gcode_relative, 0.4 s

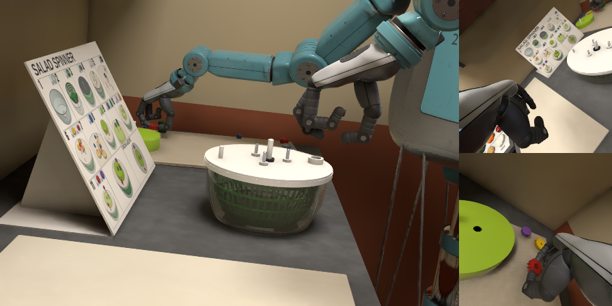R 250 -776 27, 0 0 -100, 35 -94 0, 12, tips 18 27 107, 17 64 108, 7 44 66. L 571 46 222, 0 0 -100, -57 82 0, 10, tips 18 -29 107, 18 -65 108, 7 -44 74. Base. Camera 1218 541 402, -67 -70 -25, -74 66 11

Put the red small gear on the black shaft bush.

T1 G91 G1 X16.3 Y54.7 Z35.8 A-0.3 B0.0 C11.1 S9.0
T1 M100 (thumb) 0.6 0.2 -1.3
T1 M100 (index) 0.9 -0.4 -0.6
T1 M100 (middle) 0.0 -0.1 1.0
T2 G91 G1 X0.0 Y0.0 Z0.0 A0.0 B0.0 C0.0 S9.8
